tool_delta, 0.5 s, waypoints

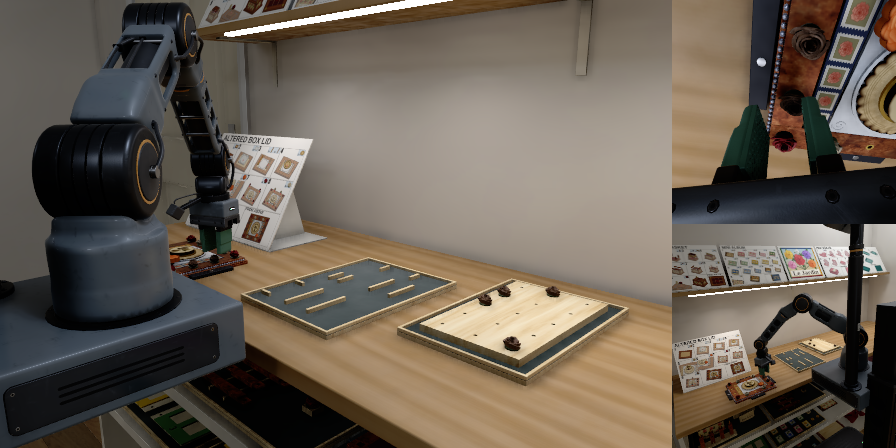R -265 312 1162, 0 100 0, -89 0 46, 30. Base. Camera 1165, 0 22 97, 100 1 0

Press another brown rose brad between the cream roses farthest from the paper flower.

R505299493499501514500 B500500500
